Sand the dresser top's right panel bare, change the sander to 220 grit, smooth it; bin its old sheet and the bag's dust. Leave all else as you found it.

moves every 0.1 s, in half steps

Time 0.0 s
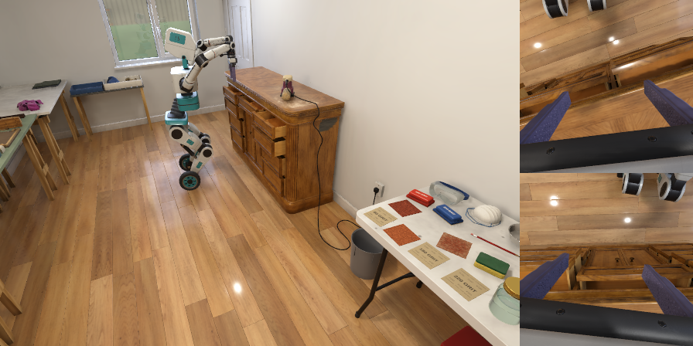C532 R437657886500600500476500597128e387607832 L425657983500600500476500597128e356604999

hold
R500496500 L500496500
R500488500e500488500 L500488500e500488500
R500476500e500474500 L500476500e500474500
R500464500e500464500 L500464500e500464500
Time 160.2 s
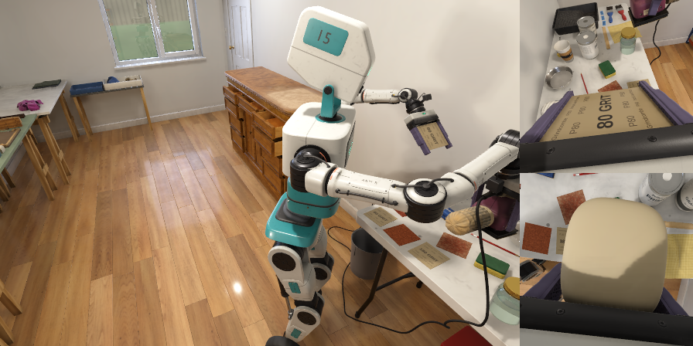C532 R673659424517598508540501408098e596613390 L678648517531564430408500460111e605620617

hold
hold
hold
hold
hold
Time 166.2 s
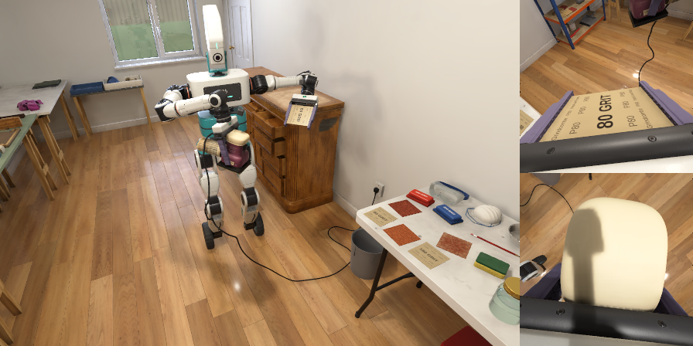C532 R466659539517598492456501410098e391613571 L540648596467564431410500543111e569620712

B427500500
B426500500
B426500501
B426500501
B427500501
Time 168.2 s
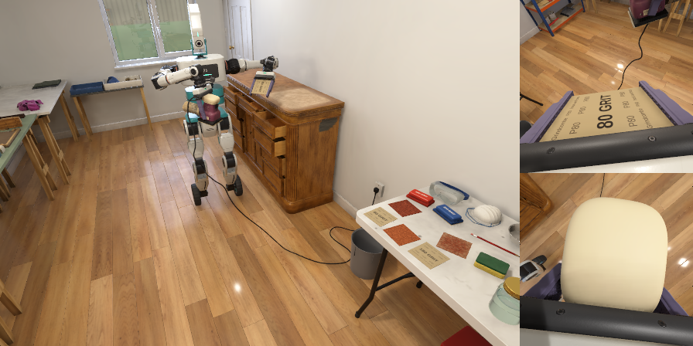C532 R419659676517598492457501410098e343613709 L492648734468564430409500542111e520620852

B459500501
B463500500
B467500500
B470500500
B474500500
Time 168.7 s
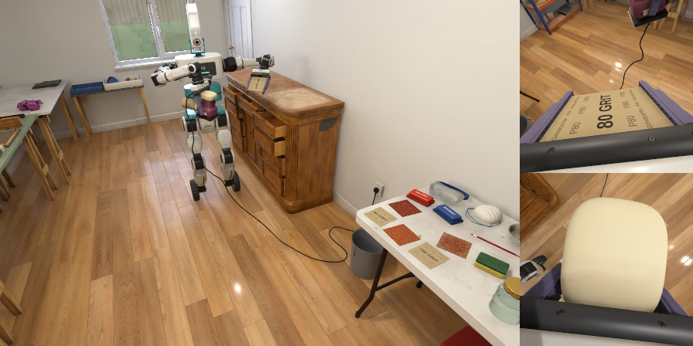C532 R412659694517598492457500410098e336613728 L485648752468564430409500542111e513620871

B477500500
B481500501
B486500500
B490500500
B494500500
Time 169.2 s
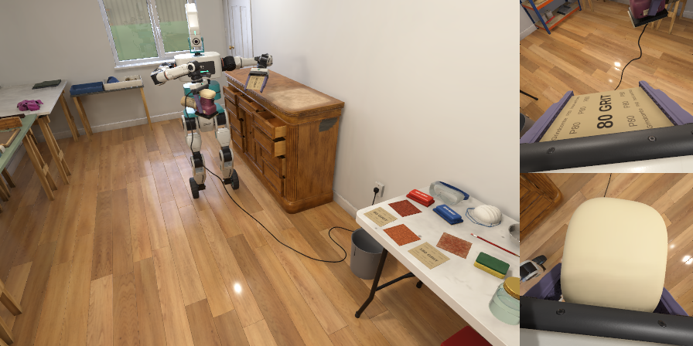C532 R410659701517598492457500410098e333613737 L482648760468564430409500542111e509620880

hold
hold
hold
hold
hold
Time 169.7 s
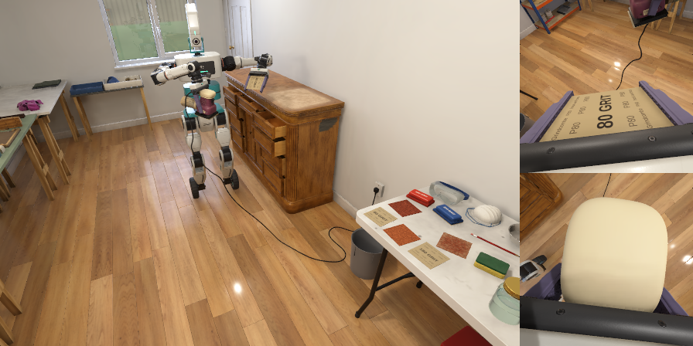C532 R410659702517598493457501410098e333613737 L482648760468564430409500542111e509620880

hold
B500500504
B502500511
B503500517
B505500523
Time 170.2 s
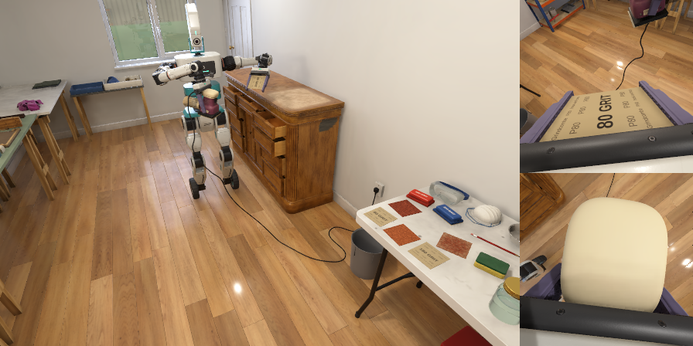C532 R415659702517598493461501408098e336613735 L486648763471564429408500539111e508620884

B506500529
R501490502 B507500536
L501500504 B508500541
B509501547
B510501552
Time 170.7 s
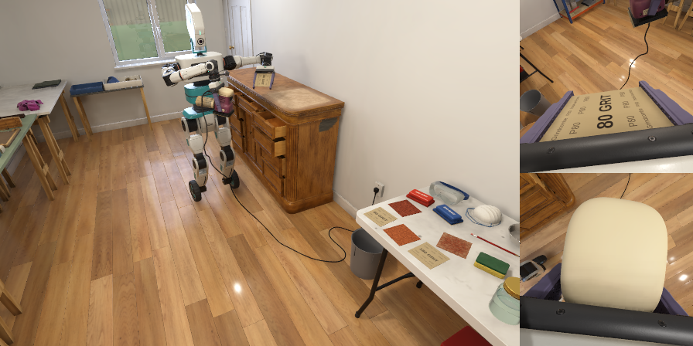C532 R440659706518598496476501403098e355613727 L500648778482564425403500524111e503621899

R499492502 B511501557
L499498502 B512500561
B513500565
B514501569
R499490502 B515501573
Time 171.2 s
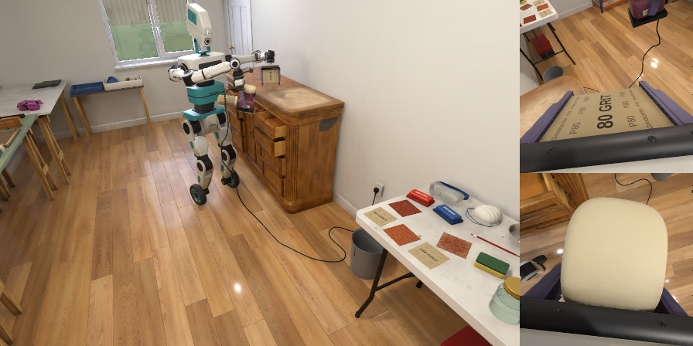C532 R476659720518598501500501400098e387613720 L516648804501564423400500499111e490621922

R501490504 B515501575
B515501578
L499498504 B516501580
B516501581
B516502582
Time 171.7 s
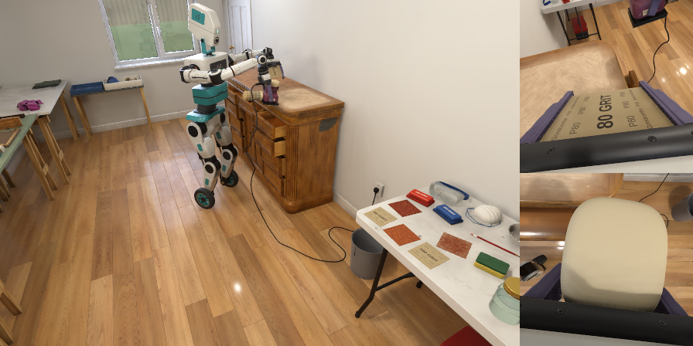C532 R514659750517598506531501405098e429613722 L527648842524564427405500469111e466621946

B516502583
B517501583
B516501582
B516501581
B516501580
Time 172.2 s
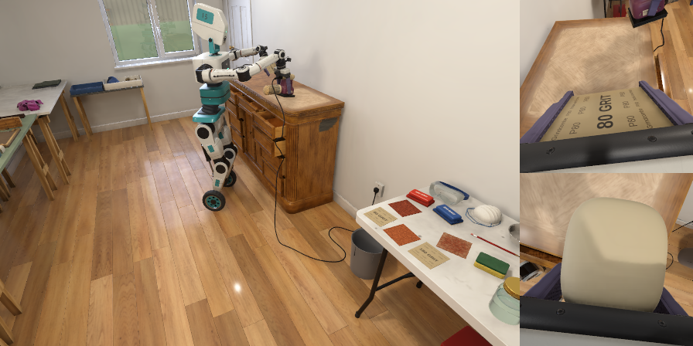C532 R542659791514598511559501419098e470613738 L525648882546564439420500440111e434621962

B516501578
L498500499 B515501575
B514501572
B513501569
B513501566
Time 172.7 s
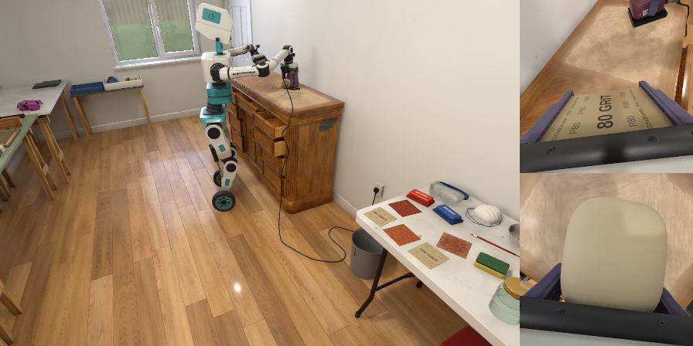C532 R554659832511598515579500439098e501613762 L512648916561564454440500420111e403621967

B512501561
B511501556
R499490498 L499498498 B510500551
B509500547
B508500541
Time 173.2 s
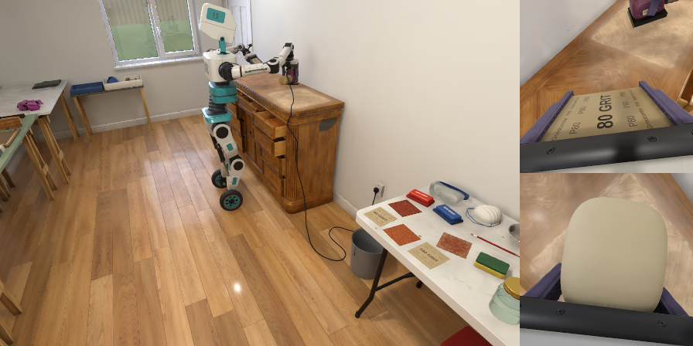C532 R556659864508598517590500456098e519613785 L498648937569564467457500410111e380621965

B507500535
R496490499 B506500529
L500500500 B505500523
R496488499 L500500500 B503500517
R499490498 B502500510
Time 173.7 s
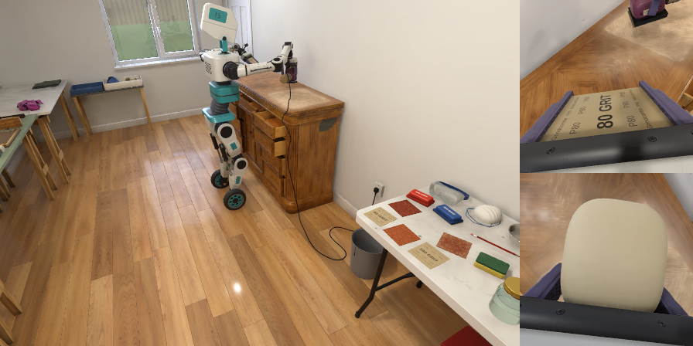C532 R555659878506598518594501465098e526613797 L491648945572564474466500406111e369620962

R499490498 L499498498
hold
hold
hold
hold
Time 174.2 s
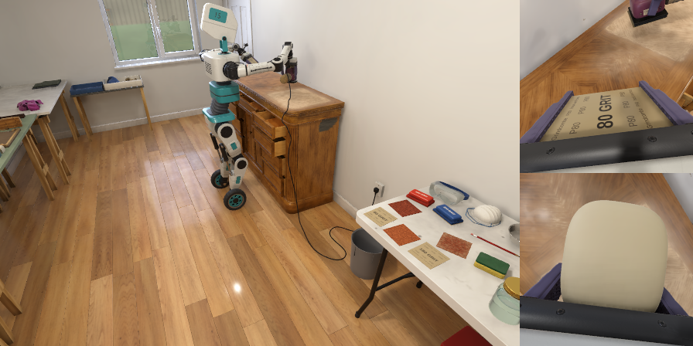C532 R555659878506598518594500465098e526613798 L491648945572564474466500406111e368620962

hold
hold
hold
hold
hold
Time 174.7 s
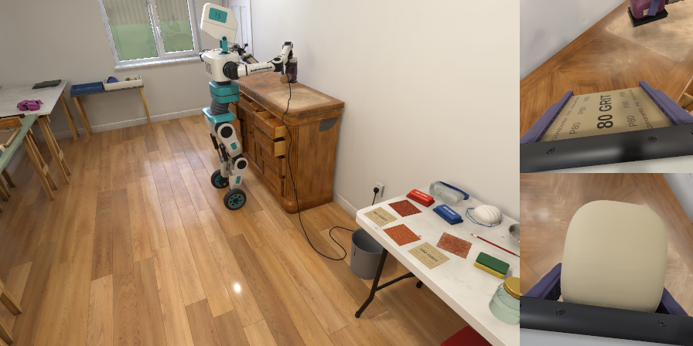C532 R555659878506598518594500465098e526613798 L491648945572564474466500406111e368620962

hold
hold
hold
hold
hold
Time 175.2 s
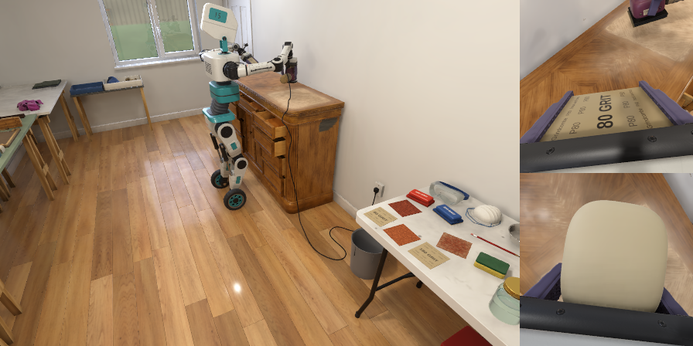C532 R555659878506598518594500465098e526613798 L491648945572564474466500406111e368620962

hold
hold
hold
hold
hold
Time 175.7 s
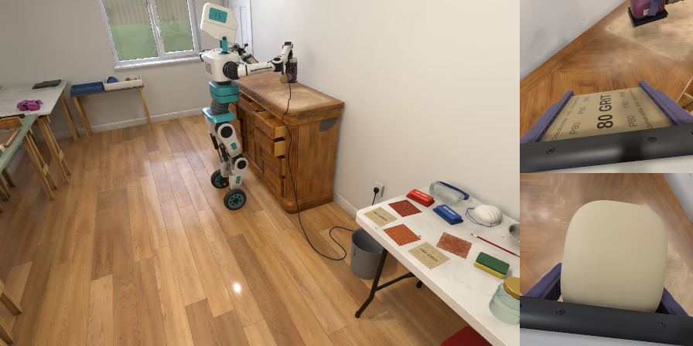C532 R555659878506598518594500465098e526613798 L491648945572564474466500406111e368620962

hold
hold
hold
hold
hold
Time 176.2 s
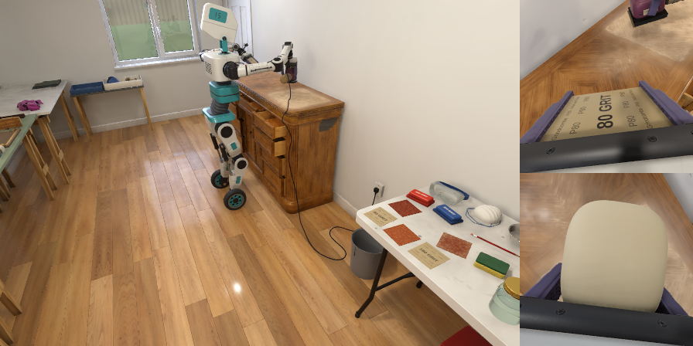C532 R555659878506598518594500465098e526613798 L491648945572564474466500406111e368620962

hold
hold
R486506484502494499500 L534502474500512500500
R473520468507488498500 L570506446500524500500
R471528461509484498500 L583510435500526500500
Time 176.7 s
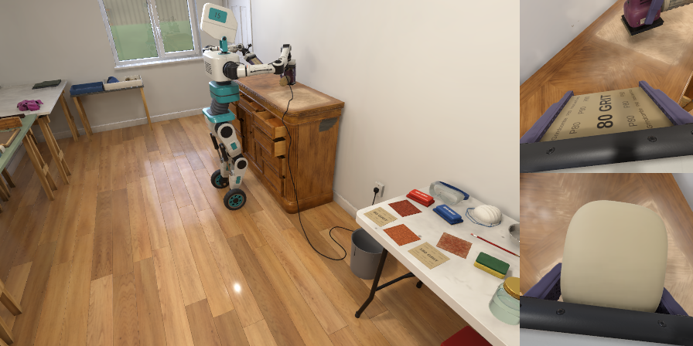C532 R551663874507597522596500471098e527617791 L501649938568565466455500411111e377612965

R470524463508484500500 L583508437501526498500
R468524465508484500500 L580506438501526498500
R468524465508486500500 L580508438501526498500
R468526463508486500500 L583508437501528498500
R470524463509484498500 L582508439501528498500
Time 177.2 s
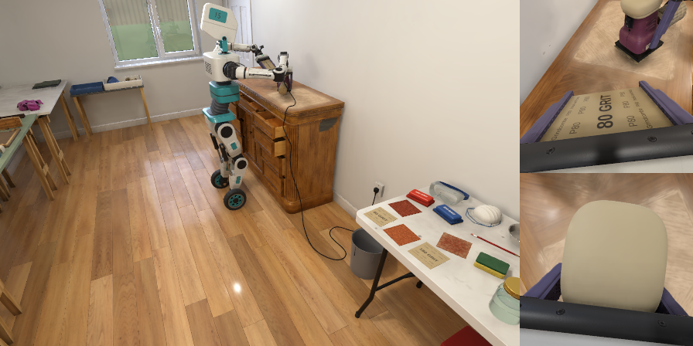C532 R543672864504595531599501485098e527625773 L524652921557565449433500426111e408601966

R471522468507486498500 L580508438500526500500
R476520473506488500500 L580506438499526498500
R486516484 L580506440499526498500
R496512493500498500500 L580508440501526498500
R498510499 L579508442501524498500
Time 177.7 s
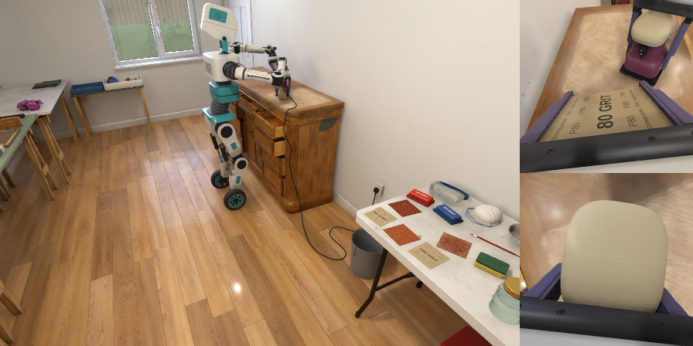C532 R539679859503594535600500492098e525630763 L546654904541565436416500446111e440605955

R498508499 L574508445500522500500
R499502498 L546504465500514500500
L515500490501504498500
hold
hold
